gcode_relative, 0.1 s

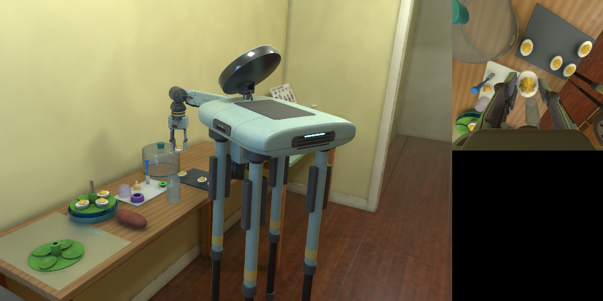R 523 131 190, 0 -1 -100, -58 -82 1, 40. Base. Camera -1044 748 755, 83 -46 -33, -48 -88 3

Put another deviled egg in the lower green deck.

G91 G1 X-2.7 Y23.4 Z4.0 A0.1 B0.1 C3.5 S39.1
